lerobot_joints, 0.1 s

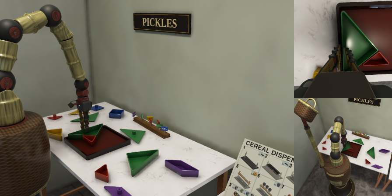R joints 5 19 44 100 -4 17 15, 484 -42 51, -1 -2 -100, -27 -96 2, 16. Torso joints 329. Base. Camera -626 -1242 757, 79 53 -31, 56 -83 -1
{"j1.pos": 4.6, "j2.pos": 19.5, "j3.pos": 44.0, "j4.pos": 99.7, "j5.pos": -4.4, "j6.pos": 17.1, "j7.pos": 15.5, "grip.pos": 12, "t1.pos": 329.4, "forward.pos": 0.0, "left.pos": 0.0, "turn_left.pos": 0.0}

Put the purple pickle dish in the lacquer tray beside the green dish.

{"j1.pos": 4.8, "j2.pos": 17.2, "j3.pos": 43.2, "j4.pos": 101.2, "j5.pos": -3.6, "j6.pos": 18.1, "j7.pos": 14.5, "grip.pos": 15, "t1.pos": 329.5, "forward.pos": 0.1, "left.pos": 0.0, "turn_left.pos": 0.0}
